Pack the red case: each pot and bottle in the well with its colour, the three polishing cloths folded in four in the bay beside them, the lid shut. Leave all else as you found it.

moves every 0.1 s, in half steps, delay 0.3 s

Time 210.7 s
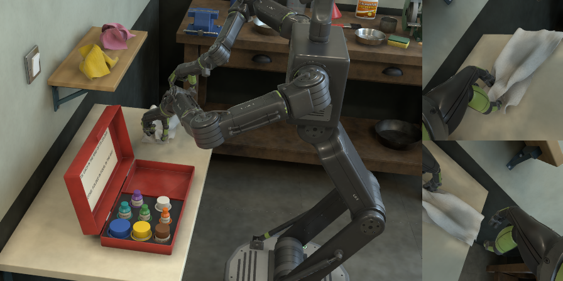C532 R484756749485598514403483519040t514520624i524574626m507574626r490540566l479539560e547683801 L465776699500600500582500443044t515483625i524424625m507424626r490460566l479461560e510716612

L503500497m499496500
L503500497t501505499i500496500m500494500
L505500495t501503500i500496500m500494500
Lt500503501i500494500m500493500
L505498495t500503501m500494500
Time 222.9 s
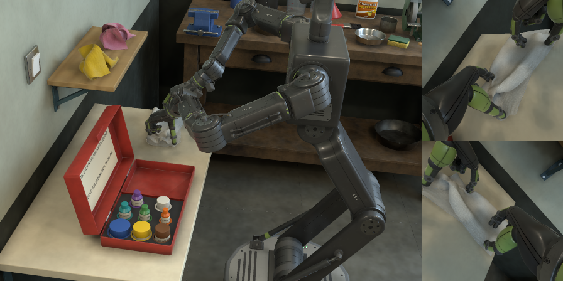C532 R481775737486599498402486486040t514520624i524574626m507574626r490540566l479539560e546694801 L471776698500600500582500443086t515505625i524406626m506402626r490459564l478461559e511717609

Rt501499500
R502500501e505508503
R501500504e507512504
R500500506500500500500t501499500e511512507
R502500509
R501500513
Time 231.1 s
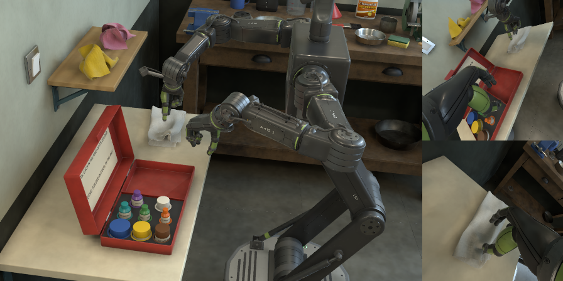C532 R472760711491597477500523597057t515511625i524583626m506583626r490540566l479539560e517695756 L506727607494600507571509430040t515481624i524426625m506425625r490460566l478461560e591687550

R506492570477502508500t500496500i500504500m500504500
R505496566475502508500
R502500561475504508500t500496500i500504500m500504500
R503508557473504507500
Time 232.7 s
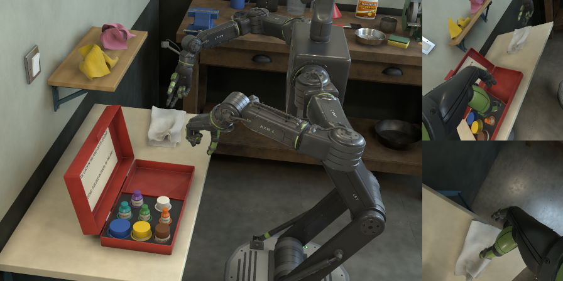C532 R473767753469553421500583556088t515496625i524598626m506598626r490540566l479539560e557704806 L506727607494600507571509430040t515481624i524426625m506425625r490460566l478461560e590687549

R502532486494500500500
R502534484494500498500
R502532486494500500500
R502528486496500501500
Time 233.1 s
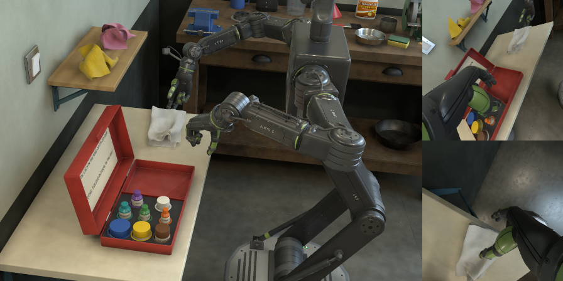C532 R473774753467544417499588547088t515496625i524598626m506598626r490540566l479539560e559708806 L506727607494600507571509430040t515481624i524426625m506425625r490460566l478461560e590687549

R501524490
R502516492498500499500
R502508494
R501504498
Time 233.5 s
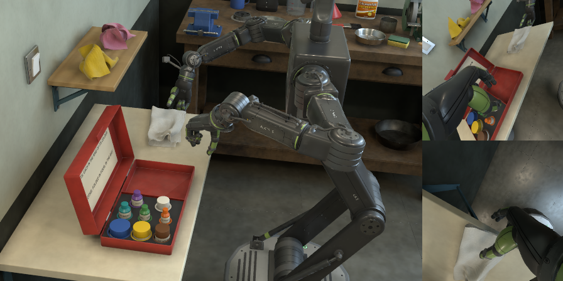C532 R473781750467541415500590543088t515496625i524598626m506598626r490540566l479539560e557712804 L506727607494600507571509430040t515481624i524426625m506425625r490460566l478461560e590687549

hold
hold
hold
hold
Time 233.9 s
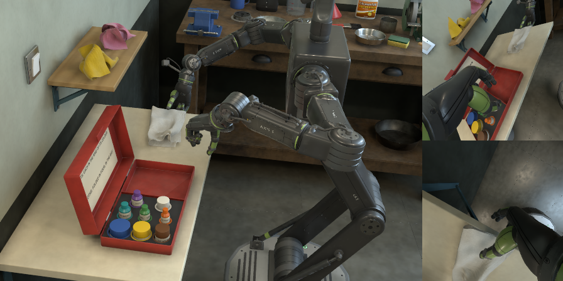C532 R472783749467540415500590543088t515496625i524598626m506598626r490540566l479539560e556714803 L506727607494600507571509430040t515481624i524426625m506425625r490460566l478461560e590687549

hold
R502496499
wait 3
R502500501
R502502501
R504504501
R504506501
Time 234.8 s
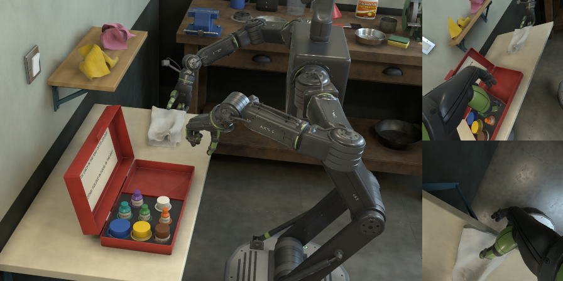C532 R473783749467540415500590543088t515496625i524598626m506598626r490540566l479539560e556714803 L506727607494600507571509430040t515481624i524426625m506425625r490460566l478461560e590687549

R502508501
R502510501
R502510501
R502510501
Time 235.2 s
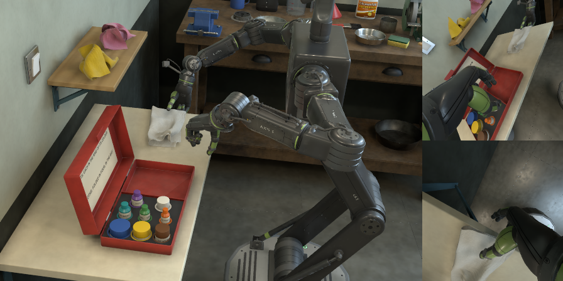C532 R473784749467540415500590543088t515496625i524598626m506598626r490540566l479539560e556714803 L506727607494600507571509430040t515481624i524426625m506425625r490460566l478461560e590687549

R502510501
R502508501
R502504501
R502502501
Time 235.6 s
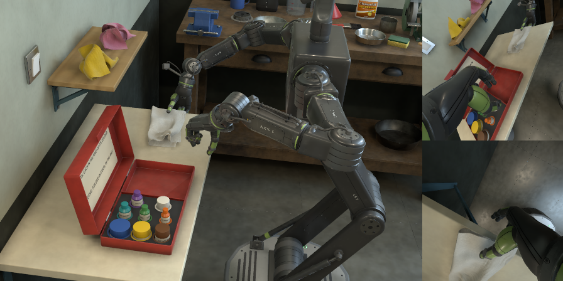C532 R473787749467540415500590543088t515496625i524598626m506598626r490540566l479539560e556716803 L506727607494600507571509430040t515481624i524426625m506425625r490460566l478461560e590687549

hold
hold
hold
hold
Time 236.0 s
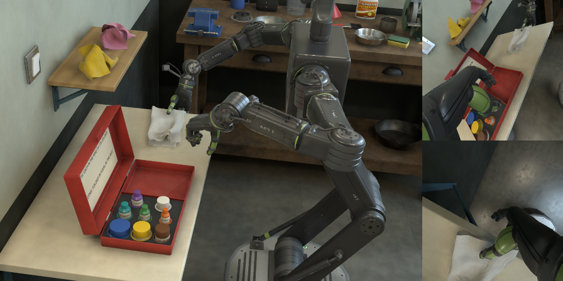C532 R473788749467540415500590543088t515495624i524598626m506598626r490540566l479539560e556716802 L506727607494600507571509430040t515481624i524426625m506425625r490460566l478461560e590687549

R502500501t501500500
hold
R502500501
R502500501
Rt500501500
R502500501
Rt500502500
hold
Rt500503501
hold
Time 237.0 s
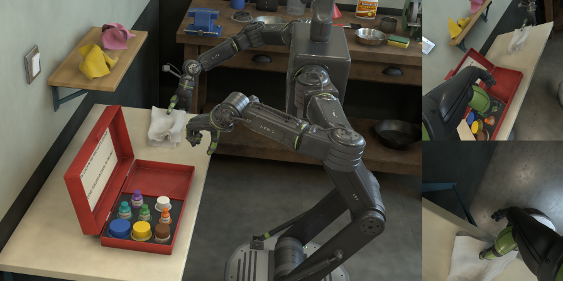C532 R473789749467540415500590543090t515494624i524598626m506598626r490540566l479539560e556717802 L506727607494600507571509430040t515481624i524426625m506425625r490460566l478461560e590687549

hold
R501500502t499504501
R503500505
R502500509
R501498511t499505501
R501500511
R503500511t500506501
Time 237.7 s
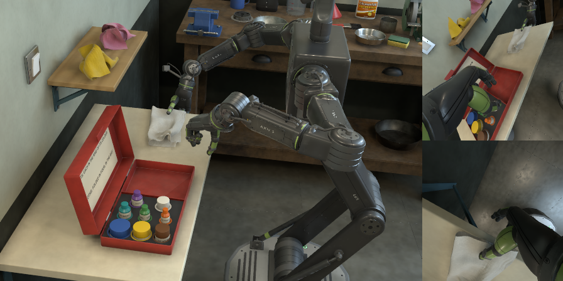C532 R473789749467540415500590543090t515493624i524598626m506598626r490540566l479539560e556717802 L506727607494600507571509430040t515481624i524426625m506425625r490460566l478461560e590687549

R503500513
R503500513
R501500511
R502500509t500507501
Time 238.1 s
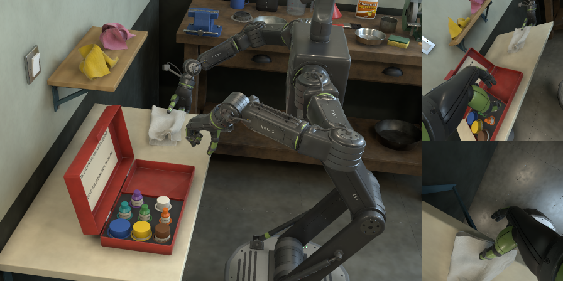C532 R473789752467540415500590543090t515494624i524598626m506598626r490540566l479539560e557717802 L506727607494600507571509430040t515481624i524426625m506425625r490460566l478461560e590687549

R502500509
R502500507
R501500504
hold
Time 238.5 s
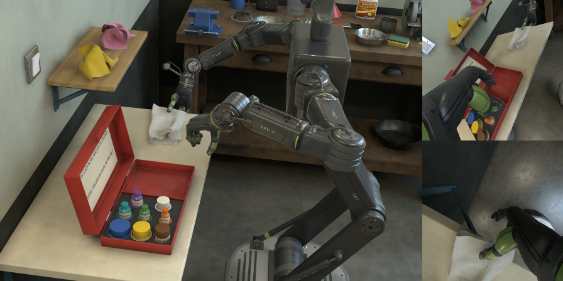C532 R473789753467540415500590543089t515494624i524598626m506598626r490540566l479539560e557717803 L506727607494600507571509430040t515481624i524426625m506425625r490460566l478461560e590687549

Rt500507501
hold
Rt500508501
Rt500505501
R501500502t500508501i500498500m500497500r500500499
R501498502t500502501i500496500m500496500r499500500
R502494501t500510502i500498501m500497500r500500499
R500490500t500521502i499493501m500493500r500500497l500500498
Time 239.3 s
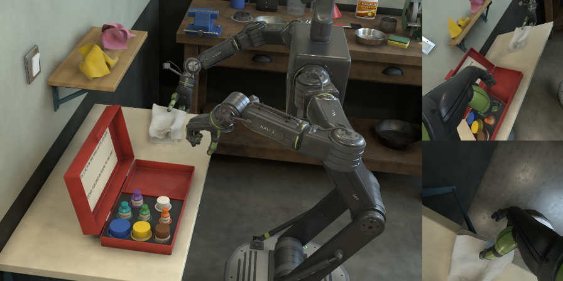C532 R473789754467540415500590543089t515494624i524598626m506598626r490540566l479539560e557717803 L506727607494600507571509430040t515481624i524426625m506425625r490460566l478461560e590687549

R500486500498500501500t500504500i500497500m500497500r500500501l500501500
R502488501t500496499i500495499m500496500r500500501l500500501
R502490501496500499500t500503500i500502500m500496500l500500501
R500488500494500500500t500502499i500500499
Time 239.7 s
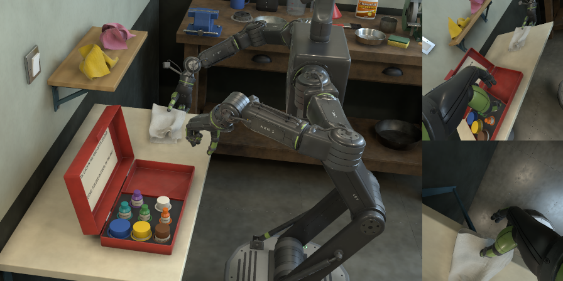C532 R473787754467540415499591542076t515501625i523592627m506592626r490540564l479539558e558716803 L506727607494600507571509430040t515481624i524426625m506425625r490460566l478461560e590687549

R502490501494500500500t500509500i500498500m500497500
R502490499494500500500t500508499i500493499m500495499
R502490499492500500500t500504500i500499500
R502492499492500500500t501513500i500494500m500491499r500501498l500500498
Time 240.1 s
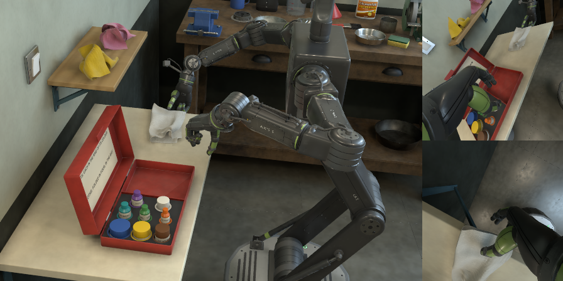C532 R473785754467537413500592539071t515503625i523591626m506587626r490540566l479539559e558716804 L506727607494600507571509430040t515481624i524426625m506425625r490460566l478461560e590687549

R502492501492500500500t500504500m500497501r500501500l501500500
R502492501492500500500t500503500i500491500m500496501r500500501
R502492499492500500500t499501500i500496500l500500501
R502492499492500500500t500503500i500495500m500495500
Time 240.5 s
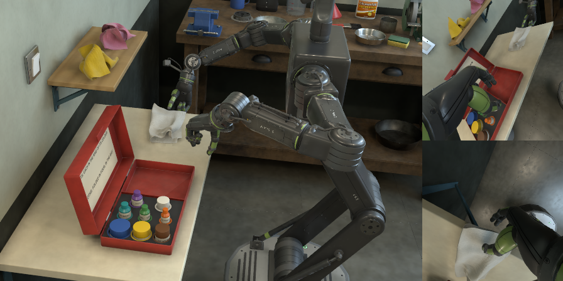C532 R473784754467532411500594534054t516514625i523585626m506580625r490540565l478539558e559716804 L506727607494600507571509430040t515481624i524426625m506425625r490460566l478461560e590687549

R502492501493500502500t500504500i500495500
R502492501493500502500t500505499i500497499m500497499
R502492499492500500500t501516497i500492499m500492498r500500498l501500498
R502492499492500500500t500504500i500495500m500495500r499500500l501500500
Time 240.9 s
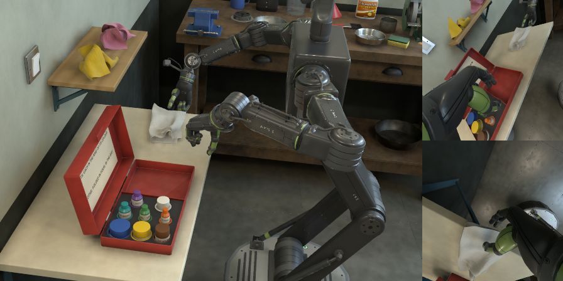C532 R473782754467527410500596529046t515516625i523578626m506576626r490540566l478539560e560717804 L506727607494600507571509430040t515481624i524426625m506425625r490460566l478461560e590687549

R501492498492500500500t500502501r500500501
R500492500492500500500t500503500i500498500m500498500r500501500
R502492499494500500500t501514497i500493499m500494498r500500497l500500498
R504494499494500500500t500499500i500499500m500500501r500500501l500500501
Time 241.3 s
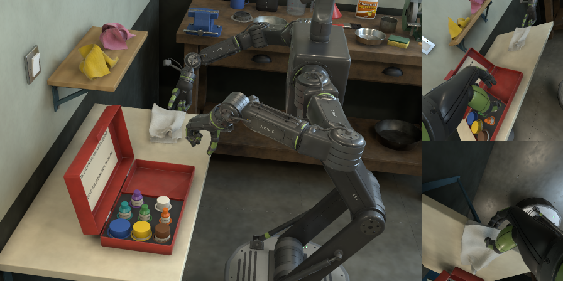C532 R473780754467522408500597523030t516525624i523570625m506570625r490540565l479539559e560718804 L506727607494600507571509430040t515481624i524426625m506425625r490460566l478461560e590687549

R502494501t499494501m500502501r500500501l500500501
hold
hold
hold
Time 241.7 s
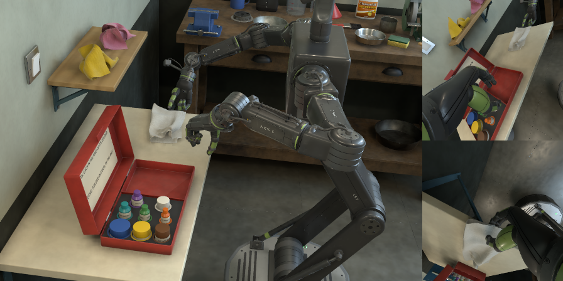C532 R473779753467517407500598518023t516530623i523567625m506567625r490540566l479539559e561719804 L506727607494600507571509430040t515481624i524426625m506425625r490460566l478461560e590687549

Rt500503500i500499500m500499500
Rt501508499i500496499m500496499r500500498l500500498
Rt500503500i500499500m500499500r500499500l500500499
Rt501507498i500496499m500496499r500500499l500500499
Rt500498500i500501500m500501500r500500501l500500501
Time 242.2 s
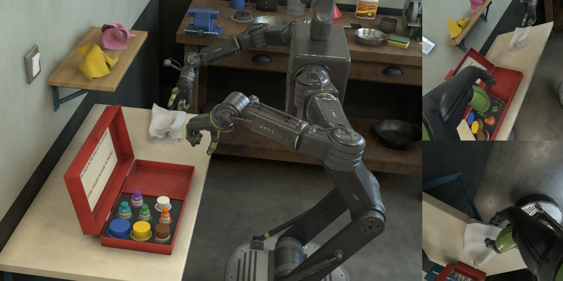C532 R473779754467517407500598518027t515526624i523568625m506568625r490540566l479539560e561719804 L506727607494600507571509430040t515481624i524426625m506425625r490460566l478461560e590687549

Rt500503500i500499500m500498500r500501500l501500500
R502498499498500499500t499499502i500498501m500498501r500500501l501500501
Rt500502500i500499500m500498500
R502498501t500499500i500498500m500499500
Rt500499500
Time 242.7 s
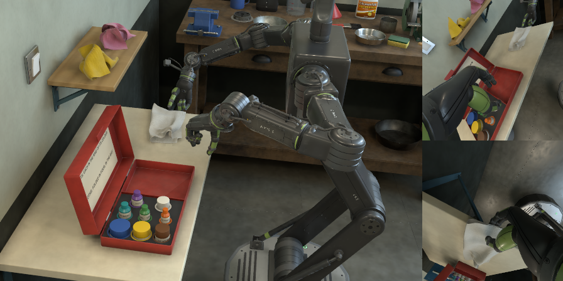C532 R473779754467517407500598518020t516531624i523566625m506565625r490540565l479539559e561719804 L506727607494600507571509430040t515481624i524426625m506425625r490460566l478461560e590687549

Rt500502500i500497500m500497500
Rt500501500i500501500m500499500
Rt500506498i500498499m500497499r500500499l500500499
Rt500501500i500499500m500499500r500500499l499500500
Rt500507498i500496499m500497499r500500498l500500499
Rt501511497i499494499m500495498r500500497l501500497
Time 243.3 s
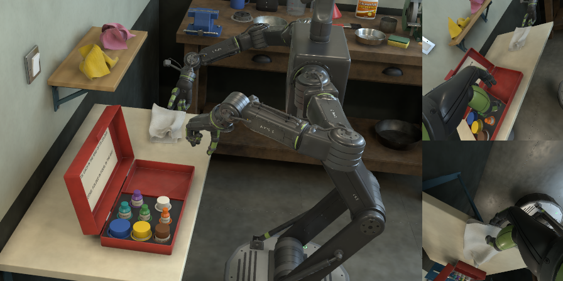C532 R473779753467516407500599517015t515532624i523563625m506562625r490540566l479539560e561719804 L506727607494600507571509430040t515481624i524426625m506425625r490460566l478461560e590687549

Rt500498501i500499501m500500501r500500501l501500501
Rt500498501i500501501m500500501r500500501l500500501
Rt500504499i500498499m500497499r500501499l500501499
Rt501513496i499493498m500492497r500500497l501500497
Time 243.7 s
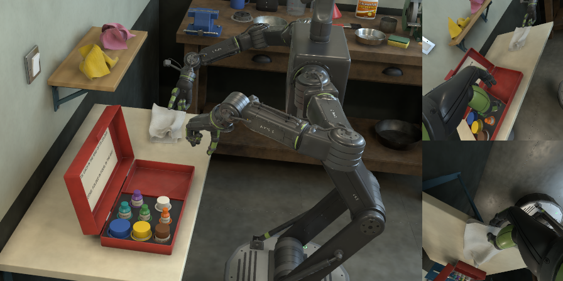C532 R473779753467516407500599517002t516541622i523558624m506558623r490540564l479539557e561719804 L506727607494600507571509430040t515481624i524426625m506425625r490460566l478461560e590687549

Rt499497502i501499501m500499501r500500502l500500501
Rt500498501i500500501m500501501r500500502
Rt500507498i499496499m500497499r500501499l500501499
Rt501511496i499494498m500494498r500500497
